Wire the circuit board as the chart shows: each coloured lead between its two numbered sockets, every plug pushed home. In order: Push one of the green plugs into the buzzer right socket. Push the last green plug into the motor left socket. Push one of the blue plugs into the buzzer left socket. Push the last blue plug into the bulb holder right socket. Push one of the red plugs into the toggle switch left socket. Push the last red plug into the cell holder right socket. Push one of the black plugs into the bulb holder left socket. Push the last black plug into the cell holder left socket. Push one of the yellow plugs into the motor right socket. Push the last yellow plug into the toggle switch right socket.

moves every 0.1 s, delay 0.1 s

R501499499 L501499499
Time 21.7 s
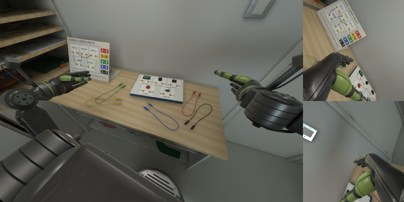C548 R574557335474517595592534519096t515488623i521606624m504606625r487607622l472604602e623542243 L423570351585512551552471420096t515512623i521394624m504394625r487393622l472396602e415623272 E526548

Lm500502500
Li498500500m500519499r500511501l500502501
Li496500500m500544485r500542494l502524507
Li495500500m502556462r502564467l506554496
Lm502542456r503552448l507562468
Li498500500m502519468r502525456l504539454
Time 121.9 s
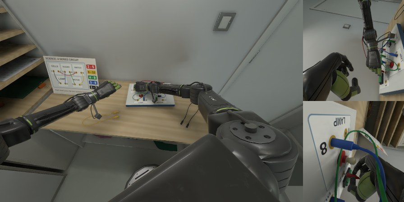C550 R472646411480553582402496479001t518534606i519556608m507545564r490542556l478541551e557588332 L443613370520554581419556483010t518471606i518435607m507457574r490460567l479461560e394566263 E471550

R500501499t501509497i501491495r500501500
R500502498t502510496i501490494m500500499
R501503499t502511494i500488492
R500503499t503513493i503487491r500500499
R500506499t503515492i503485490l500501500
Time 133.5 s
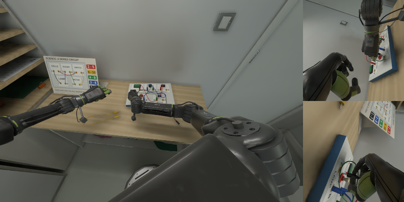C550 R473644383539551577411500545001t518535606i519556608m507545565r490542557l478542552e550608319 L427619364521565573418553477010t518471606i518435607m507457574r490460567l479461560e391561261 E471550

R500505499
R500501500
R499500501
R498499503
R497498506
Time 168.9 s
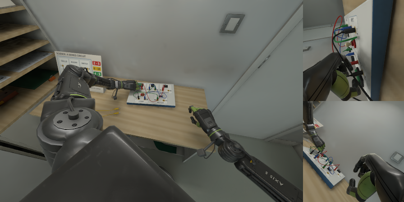C550 R553617327481567571464428559009t518530606i518564607m506543574r490540566l479539560e611593216 L465643414533552579406509533014t517473606i517433608m506456573r490459564l479461558e414564333 E540550

R522503534511485480500 L490455480487494482500l500500502
R525503538512485478500 L487458475483492477500
R523504536510486479500 L485467472478490474500
R521504532509488482500 L484476469475488473500
R517501525507491485500 L483485467474487474500
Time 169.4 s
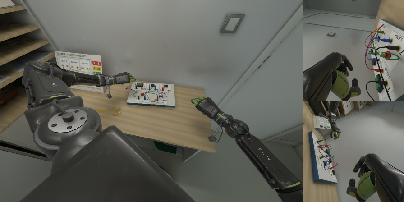C550 R565619347485559579426440531009t518530606i518564607m506543574r490540566l479539560e602599230 L459623402544560567415552509013t517473606i517433608m506457574r490459566l479461560e399555319 E540550

R513501519505494488500 L482489466474486477500
R509500513504496492500 L481492465472485479500e478492468
R506500507502498495500 L480495463471484481500e478493463
R503499502 L481496462471483483500
R501498500 L481498462471483485500t500499500i500501500
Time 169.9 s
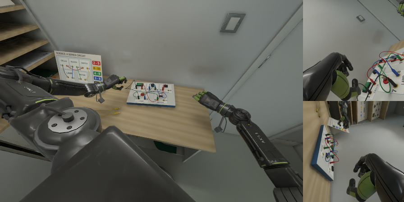C550 R571620355487556582415451519009t518530606i518564607m506543574r490540566l479539560e599596238 L449619383554569547447572455013t517473606i517433608m506457574r490459566l479461560e388550301 E540550

R500500499500500500500 L481503461471482487500t501496499i501504499m500500499l500500499
L480506462472482490500t500498500i500503500m500499500l501500500
L480512462472481492500t501495498i501505498m500500499r500500499l500500499
L480518462472480494500t500501500i500500501m500500501r500500501l500500501
L481527463474481496500t500497499i501504499m500500499r500500499l500500499
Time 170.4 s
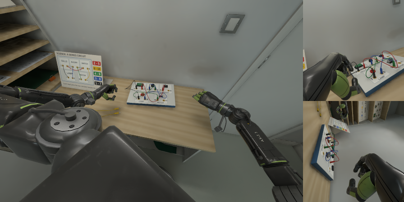C550 R570620356487556582415451519009t518530606i518564607m506543574r490540566l479539560e599596239 L439624362557577527485543411008t518469605i518437607m506456573r490459565l479461559e383541284 E540550

L483535465476482497500t500502501i500499501m500500501r500500501l500500501e496504482
L487539471480485499500t500501501
L490537478484488500500
L493533486489491501500
L496527492492493501500l501500500
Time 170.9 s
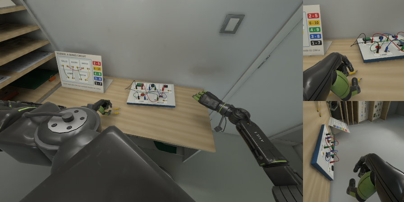C550 R570620356487556582415452519009t518530606i518564607m506543574r490540566l479539560e599596239 L431644347555582513514506401009t518470606i518436608m506456574r490459566l478461560e382546282 E540550

L498519496495495501500
R501499499 L499512498
L499505498499499501500
hold
hold
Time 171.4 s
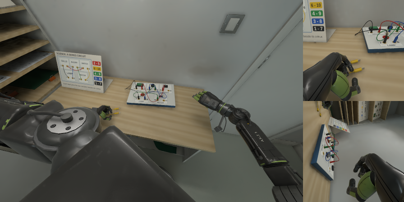C550 R571620356487556582415452519009t518530606i518564607m506543574r490540566l479539560e599596239 L430652345554584511520500402009t518470606i518436608m506456574r490459566l479461560e383548288 E540550

hold
L504502506
L506504512
L508506516500499500500e508505526
L507508517e511503532
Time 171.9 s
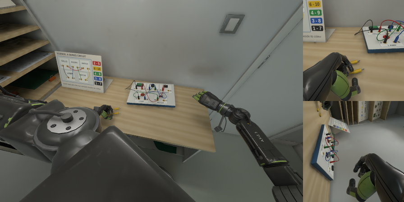C550 R571620356487556582415452519009t518530606i518564607m506543574r490540566l479539560e599596239 L432653349553584511520500402009t518470606i518436608m506456574r490459566l479461560e385549294 E540550

L506512513500499500500e514505535
L504515508e515507533
L503514503e513509526
L501512500e511507520
L499508499e509505515
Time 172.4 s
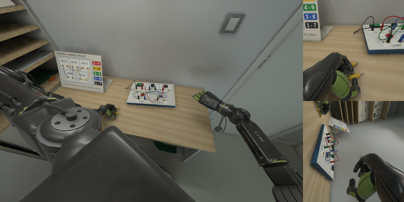C550 R570620355487556582415451520009t518530606i518564607m506543574r490540566l479539560e599596239 L434660354554584512521500402009t518470606i518436608m506456574r490459566l479461560e392552309 E540550

L500505498t500495500i500505500e507503511
L500502499
Li500505500
Li501505500
Li501505500
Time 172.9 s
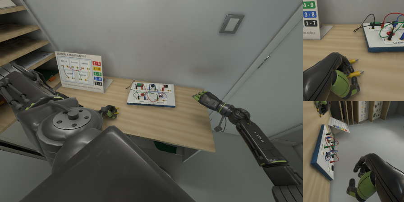C550 R570620356487556582415451519009t518530606i518564607m506543574r490540566l479539560e598596239 L434663355553584512521501402002t518466606i518441608m506456574r490460566l479461560e393553312 E540550

Lt500502499i500501499
Lt500499498i500502498m500500498r500500499l500499498
Lt500495497i500504497m500500497r500500497l500500497
Lt501493497i501505497m500500497l501500497
Lt500493497i501506497m500500497r500500497l501500497
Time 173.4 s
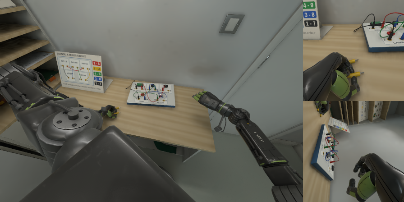C550 R570620356487556582415451519009t518530606i518564607m506543574r490540566l479539560e598596239 L434663355553584512521501402001t518466605i519443607m507456572r490460564l479461558e393553312 E540550

Li501507498m500500497r500500497
Lm500500497l500500498
Li501507497m500500497r500500497l500500498
Lt501493498m500500497l500500498
Lm500500497r500499497l500499498
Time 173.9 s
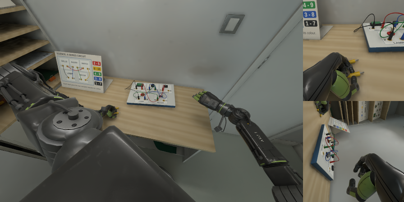C550 R570620356487556582415451519009t518530606i518564607m506543574r490540566l479539560e598596239 L434663355553584512521501402000t518465605i519444607m507456568r490460561l479461555e393553312 E540550

L501500497
L501497497t501493497m500500497r500499497l500499498
L501492497
L503486501501503500500t501495497i501506497m500499498r500499498l500499499e497491493
L506481505502507499500t501497498i501504498l500499499e497489493
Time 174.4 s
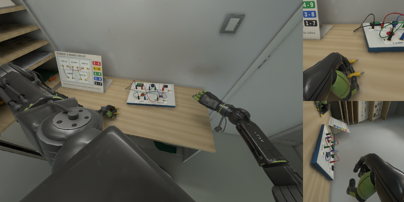C550 R570620355487556582415452519009t518530606i518564607m506543574r490540566l479539560e599596239 L434661354553584512521500402000t518465606i519444607m507456564r490459557l478459552e392551309 E540550

L513472510502513499500t500498499i500503499m500499500r500499500l500499500e495485489
L520463513503518500500m500500501
L527458516505522503500t500497499l501500501
L533459518505524506500
L531466516505521509500m500500501r500500501
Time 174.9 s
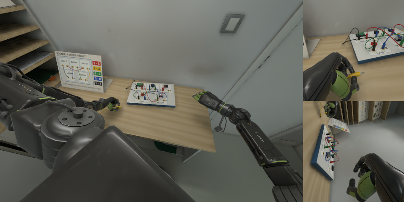C550 R571620356487556582415452519009t518530606i518564607m506543574r490540566l479539560e599596239 L444644361553585500490506401001t518466606i518443608m507456564r490458557l478458552e389543303 E540550

L528475513506518510500
L528479512507517510500
L535480513509519512500
L542480514511522515500i501503498e513500522
L547483515514522517500e514510525
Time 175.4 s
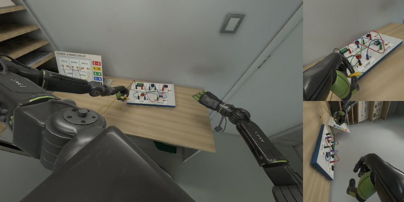C550 R570620356487556582415452519009t518530606i518564607m506543574r490540566l479539560e599596239 L460631369533594496454512412001t518466606i518443608m507455565r490458558l479459552e393541309 E540550

L548488514516520517500
L549489515520519516500
L550493513522518517500i500504498
L552496511523517516500t501496498m500500499r499499499
L552498509524515514500t501495497i501505497l500500499
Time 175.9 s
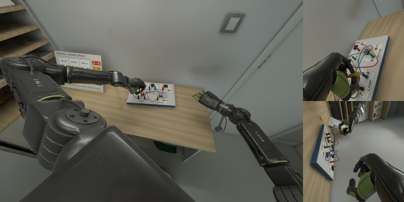C550 R570620355487556582415452519009t518530606i518564607m506543574r490540566l479539560e599596239 L485626378503597522422516439001t518466606i519444608m507455565r490458558l479459552e402556324 E540550

L553500506525513513500t501494497i501506497r500499498
L553501504526510513500t501493497m500500499
L552503503526507515500i501507496r500500499e549539524
L549507501526503516500t501492497
L541515499523499517500
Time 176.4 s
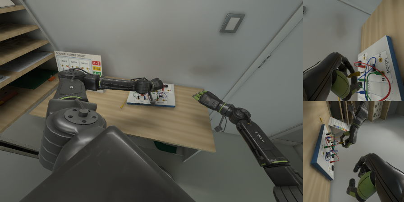C550 R570620355487556582415452520009t518530606i518564607m506543574r490540566l479539560e599596238 L512627383486576563408515463001t518465606i519444607m507455563r490457556l478459551e426577337 E540550

L529524497519495517500
L515526495513495514500
L504526494507496509500
L497521496503497505500t500494498i501507497
L497514497501498503500t500496499i501505498
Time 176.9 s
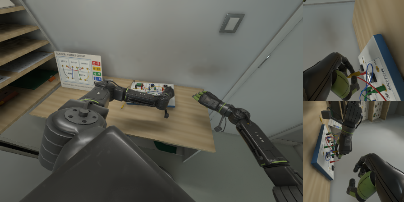C550 R570620355487556582415451519009t518530606i518564607m506543574r490540566l479539560e598596238 L522638383465553578409502458000t518465606i519444607m507455563r490457556l478459551e443591337 E540550

L498506498t500497499i501504498
Lm500500501r500500501l500500501
L500499499
Lm500500502
L500499499
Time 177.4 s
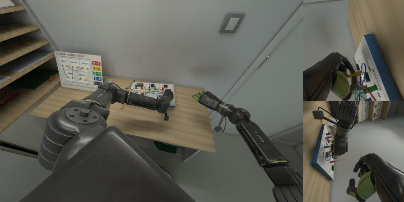C550 R570620355487556582415452519009t518530606i518564607m506543574r490540566l479539560e598596239 L521641382464552577410500457001t518466607i519444608m507455564r490457557l478458552e444592336 E540550

L501504499501500499500
L502509498501500497500e503503499
L502509498
L501505499
L500504499
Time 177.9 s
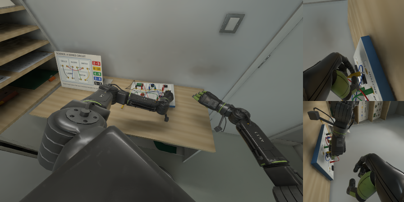C550 R570620355487556582415451519009t518530606i518564607m506543574r490540566l479539560e598596239 L522645382465552578410503457001t518466607i519444608m507455565r490457557l478458552e445593336 E540550

L500504498
L500503498
L501501498
hold
L500500498
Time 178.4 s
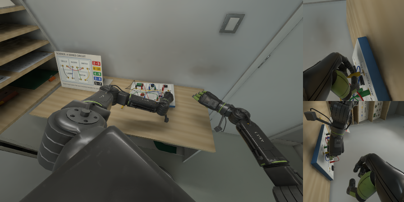C550 R570620355487556582415451519009t518530606i518564607m506543574r490540566l479539560e598596239 L522647382465552578410503457001t518466606i519444608m507455565r490457557l478458552e445594336 E540550

Lt501496498r500501501
Lt502495498i501505498m500500499
Lt502493497i501506497r500500499
Lt502489495i502511494r500499500
L499500499t502483491i503515490r500499499
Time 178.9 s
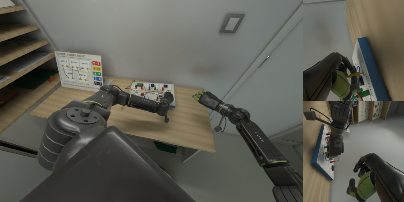C550 R570620355487556582415451519009t518530606i518564607m506543574r490540566l479539560e598596239 L522647382465552578410503457001t518465606i519444608m507455564r490458557l478459552e445594336 E540550

L499501499t503482489i503517488
L498503499t503481489i503518488m500500499r500500499l500500499
L499503499i504518488
L499504498
L499506498500500500500
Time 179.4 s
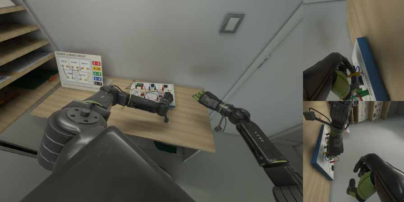C550 R570620356487556582415451519009t518530606i518564607m506543574r490540566l479539560e598596239 L522648382465552578410503457000t518465606i518444608m507455563r490457557l478459551e445595335 E540550

L499506498
L499508498500500500500
L499509498
L499510498
L499510498
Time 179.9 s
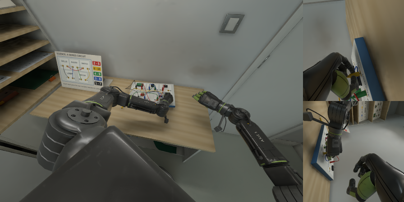C550 R570620356487556582415451519009t518530606i518564607m506543574r490540566l479539560e598596239 L522650383465552578410504457000t517464606i518444608m507455563r490457556l478459551e446596335 E540550

L499509497
L499510497
L499510498
L499510498t504482490m500499499r500499499
hold
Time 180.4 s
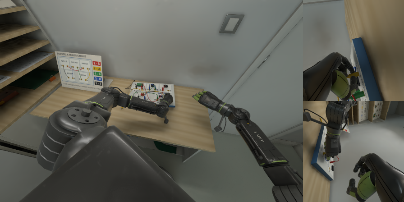C550 R570620356487556582415451519009t518530606i518564607m506543574r490540566l479539560e598596240 L522650383465551578410505457000t515464606i518444608m507455563r490457556l478459551e446596335 E540550

hold
hold
L499504498
L499500498t504487493i503514491
L499500498t501495498i501505497
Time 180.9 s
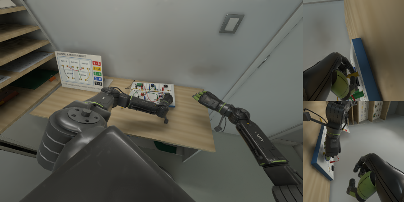C550 R570620356487556582415451519009t518530606i518564607m506543574r490540566l479539560e598596239 L522650382465552578410504457000t514464606i518443609m507455562r490457556l478459551e446596335 E540550

Lt500501500i500499500
L499500498t500503500i500497500
Lt500506500i499495500
Lt501511501i499489499m500501505r500502503l501501504
L500498499t502507501i499489499m500501506r500504505l500501503
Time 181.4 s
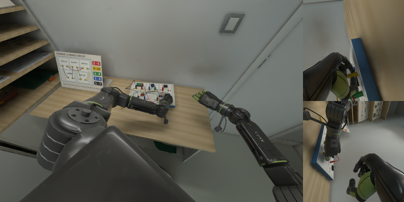C550 R570620355487556582415451519009t518530606i518564607m506543574r490540566l479539560e598596239 L522651382465552578410504457009t514470606i518438609m507455563r490457556l478459552e445596334 E540550

Lt502503500i499495499r500501505l501502506
R502498497500500501500 L500496498t502499500m500500506r500501503l500500503
R509495494499500505500 L502487496i500502500m500500505r500500502l500500503
R517491490497501509500 L503475493500501499500m499501505r500500502l500500502
R526486485495501513500 L504464488500502497500r500500502e493487506
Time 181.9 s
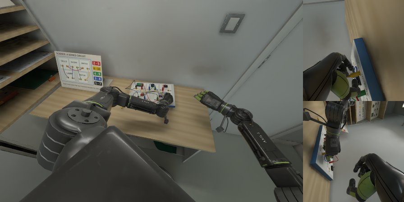C550 R574618353484557581418446521009t518530606i518564607m506543574r490540566l479539560e600596237 L522646380466552578409504458014t517473606i517433608m507456573r490459562l478460557e444595335 E540550

R531482482494501515500 L504458484501504496500r500500502e490484507
R534482481493502515500 L503455478501508491500m500500501r500500502l501500501e481483504
R533483481493502514500 L501455472500512486500r500500502e471482501
R528485484494501511500 L500456466499515483500r500500502e466480498
R521489487495501508500 L500458464497516482500l500501501
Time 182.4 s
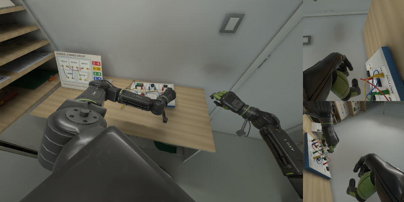C550 R590610344471560574435431531009t518530606i518564607m506543574r490540566l479539560e606592230 L524623368491556582406523474013t517473606i517433608m506457574r490459565l479460559e432585337 E540550

R514491491497501506500 L499463467496514484500
R510495494498501504500 L499468472495512487500t500499500
R504497497 L500474477496509490500t501496499i501504499m500500499r500500499l500500499
L501479481496507492500t500498500i500503500m500499500r499500500l501500500
L501485486497505495500t501495498i501505498m500500499r500500499l500500499
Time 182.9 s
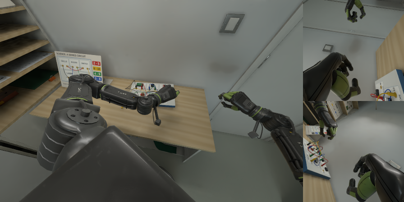C550 R594608342468561573440428534009t518530606i518564607m506543574r490540566l479539560e608590229 L526608354521561577410542490009t517470606i518435607m506457574r490460565l479461559e420576334 E540550

L500490491498503497500t500501500i499500500m500500501r500500501l500500501
Lt500497499i500504499m500500499r500500499l500500499
L500498498t500502501i500499501m500500501r500500501l501500500
hold
Ll500500501
hold
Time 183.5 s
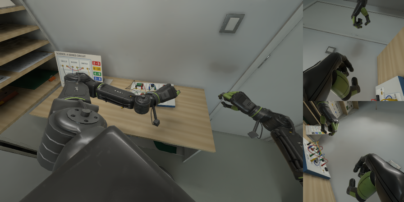C550 R594608342468561573440428534009t518530606i518564607m506543574r490540566l479539560e608590229 L526606352524562575411545492009t518470606i518436608m506457574r490460566l479461559e419575333 E540550

B500501504
B500502512
B500503522
B500505531
B500507540
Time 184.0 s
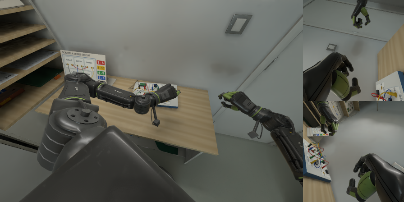C550 R594608342468561573440428534009t518530606i518564607m506543574r490540566l479539560e608590229 L526605352524562575411545492009t518470606i518436608m506457574r490460566l478461560e418575334 E540550

B500508547
B500509554
L499499499 B500510561
B500510567
B500511572
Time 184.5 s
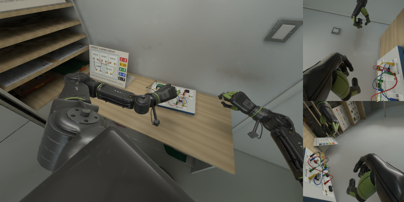C550 R594608342468561573440428534009t518530606i518564607m506543574r490540566l479539560e608590229 L526606352524562575411545492009t518470606i518436608m506457574r490460566l478461560e418575333 E540550

B500512576
B500513579
B499513581
B499514582
B500514583
